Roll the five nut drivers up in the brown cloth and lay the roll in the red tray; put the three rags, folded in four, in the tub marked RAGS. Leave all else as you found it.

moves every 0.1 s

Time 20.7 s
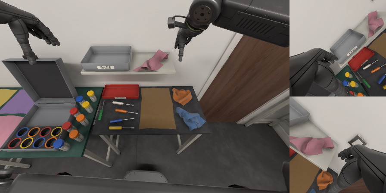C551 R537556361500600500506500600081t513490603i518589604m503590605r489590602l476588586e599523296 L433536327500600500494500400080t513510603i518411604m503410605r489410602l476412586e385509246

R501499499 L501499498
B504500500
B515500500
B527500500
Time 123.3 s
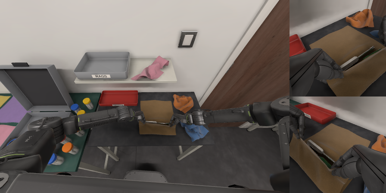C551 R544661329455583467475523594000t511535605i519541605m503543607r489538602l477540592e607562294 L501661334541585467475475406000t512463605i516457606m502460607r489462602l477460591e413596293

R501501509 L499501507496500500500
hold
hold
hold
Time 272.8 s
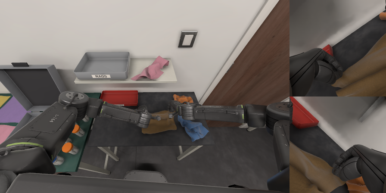C551 R544651349490599509485490598000t513537603i518547605m503545604r490541602l477543592e608570290 L503656344507599511517510402000t513460601i518453605m503454604r489456602l477456592e434583311

R501495480502500501500 L501496486502502500500e500499500
R501496480502500501500 L501497485502502500500e504494504
R502497480502500500500 L501498485502502500500e509487508
R501499480502500501500 L501498485502501500500e514481511
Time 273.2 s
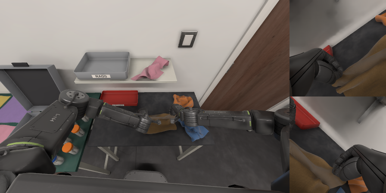C551 R545649342489599512485487598000t513537603i518547605m503545604r490541602l477543592e612571285 L503655339507599514514513402000t513460601i518453605m503454604r489456602l477456592e435581313

R502499480502500501500 L500499485502501500500e519478512
R501501480502500501500 L501501485502502500500r500501500e523474513
R502504480502500500500 L500502486502502500500m500502499e526476511
R501505481502500500500 L500503486502502501500e528478509
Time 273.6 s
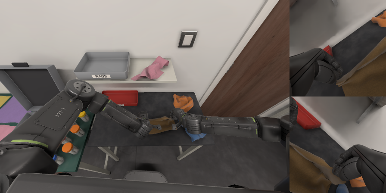C551 R545650335489598514485484598000t513537603i518547605m503545604r490541602l477543592e615573281 L504655334508598517512515402000t512458600i518454605m503455604r489457602l477456592e443573317

R501507481502500501500 L499503486503501501500t500507504i500502501m500502502r500505500l500505500e529481507
R501508481502500501500 L499504487503501500500t500506504i500503501r500501500l500501500e530483505
R501508482502500501500 L499505488502501500500i500505500m500503501e529485503
R500506488 L499503492501501500500t501499500i499505498m500501499e521490501
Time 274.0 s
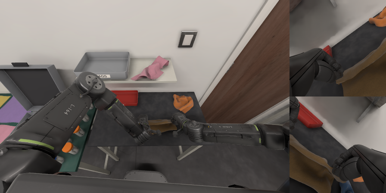C551 R546652329488598516485482597000t513537603i518547605m503545604r490541602l477543592e616575277 L504656330508598520511519402000t512462603i518455606m503456606r489460602l477458592e453567319

R499502494501500500500 Lt501497499i499505498m500502499
Lr500499500
hold
hold
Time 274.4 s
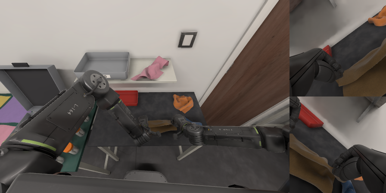C551 R546653327487598518485481597000t513537603i518547605m503545604r490541602l477543592e616576276 L504657329508598520510519402000t512462603i518456606m503457605r489458602l477457592e455565319

hold
hold
hold
hold
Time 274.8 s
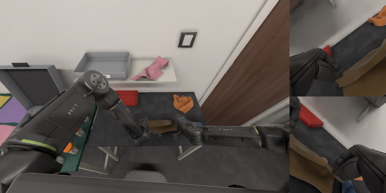C551 R546653327487598517485481597000t513537603i518547605m503545604r490541602l477543592e616576276 L504657329508598520510519402000t512462603i518456606m503457605r489458602l477457592e455565319

Lt501498499
Li500504499
hold
hold
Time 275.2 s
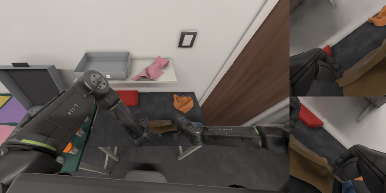C551 R546653327488598517485481597000t513537603i518547605m503545604r490541602l477543592e616576276 L504657329508598520510519402000t512462603i518456606m503457605r489458602l477457592e455565319

hold
hold
Li499503499
hold
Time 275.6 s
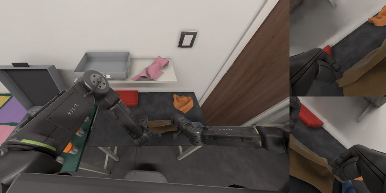C551 R546653327487598517485481597000t513537603i518547605m503545604r490541602l477543592e616576276 L504657329508598520510519402000t512462603i518456606m503457605r489458602l477457592e455565319

hold
hold
hold
hold
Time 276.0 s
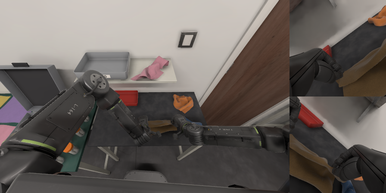C551 R546653327487598517485481597000t513537603i518547605m503545604r490541602l477543592e616576276 L504657329508598520510519402000t512462603i518456606m503457605r489458602l477457592e455565319

Li500503499
hold
R499502496 L499500500499500500500t501500499i500502499m501500499r500499500l500499500
R500506492501500500500 L500500503496501500500t500502500i500500499m501500500l500497500e492498501
R500509489502500501500 L500500505494501500500t500509501i501492501m500494500r500493500l500493500e487499501
R500511488503499501500 L500500506493501500500t500512501i500489501m500493500r500490500l500492500e484499501
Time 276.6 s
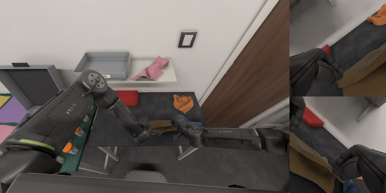C551 R546655325487597518485480597000t513537603i518547605m503545604r490541602l477543592e616578275 L504658330508598516509515402000t512465603i519455606m504456605r489456602l477454592e453565319

R499512489 L500501505492501500500t500509501i499493500m500493500r500492500l499493500e487501500
R498513489 L500501505492501500500t500507500i499495499m500493500r500494500l500496500e487500500
R498513490 L500501505492501500500r500496500l500495500e488500500
R499513491 L500501506493501500500t501504501i500496500m500494501r500495500l500495500e488500500
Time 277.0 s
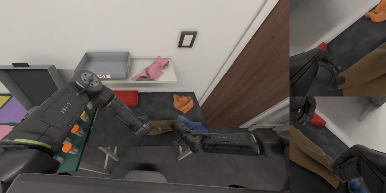C551 R546660322486597520485478596000t513537603i518546605m503545604r490541602l477543592e616581273 L504658332508600506508505400016t512475604i518446606m503447605r489447602l477446592e449565319

R499513491 L501500506493501500500t501504501i500496500m500495501r500495500l500494500e489503499
R499512492 L501500505493502500500t501505501i500494500m500494501r500494500l500494500e489502499
R499511493 L500501505493501500500t500505500m500495500l500495500e490502499
R499511493 L500501505492501500500t500505500i500495500m500494500r500495500l500495500e491502499
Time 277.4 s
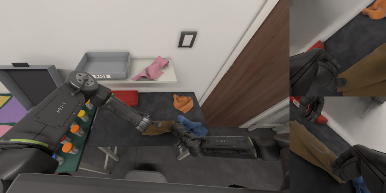C551 R546665319486597520485478596000t513537603i518547605m503545604r490541602l477543592e615584272 L505659334507600497507496400027t513480605i518440606m503440606r489440602l477439592e445566319

R499510494 L500501505492501500500i500498500m500497500r500497500e492502499
R499509495 L501500506493501499500t500507500i500493500m500493500r500493500l500493500e493502499
R499506497 L500500505495501499500t500512500i500489500m500489500r500489500l500488500e495502499
R499503498 Lt500513500i500487500m500488500r500488500e496502499
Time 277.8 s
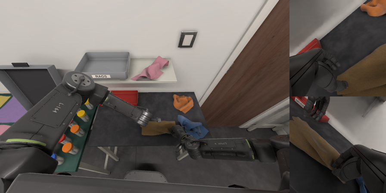C551 R546668318486597520485478596000t513537603i518547605m503545604r490541602l477543592e614586272 L505659336508599488505487401042t512488605i518433606m503433606r489432602l477430592e443567319

hold
Lm500496499l500498499
L499500499500500500500l500498499
hold
